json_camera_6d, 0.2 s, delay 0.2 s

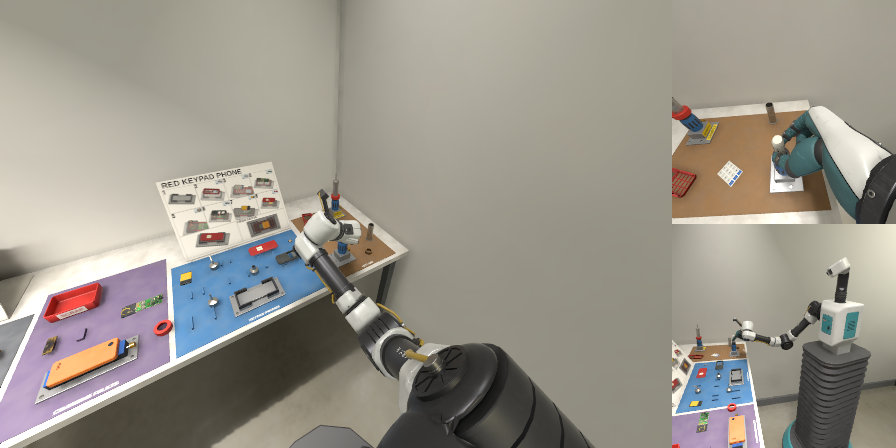R 28 31 815, -17 24 96, 98 -9 20, 5, tips 16 32 124, 17 59 125, 7 45 63, -10 43 56, -22 42 51. Base. Head -43 35. Camera 638, 3 -80 -59
{"arm": {"position": [0.028, 0.031, 0.815], "rotation": [-0.138, -0.966, 0.217, 0.975, -0.094, 0.201], "gripper": 0.005, "thumb": [0.016, 0.032, 0.124], "index": [0.017, 0.059, 0.125], "middle": [0.007, 0.045, 0.063], "ring": [-0.010, 0.043, 0.056], "little": [-0.022, 0.042, 0.051]}, "base": [0.000, 0.000, 0.000], "head": [-0.758, 0.605]}

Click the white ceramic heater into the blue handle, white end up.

{"arm": {"position": [0.029, 0.029, 0.813], "rotation": [-0.137, -0.967, 0.215, 0.975, -0.093, 0.204], "gripper": 0.022, "thumb": [0.016, 0.019, 0.124], "index": [0.015, 0.074, 0.125], "middle": [0.007, 0.044, 0.066], "ring": [-0.010, 0.042, 0.059], "little": [-0.021, 0.041, 0.054]}, "base": [0.000, 0.000, 0.000], "head": [-0.758, 0.605]}
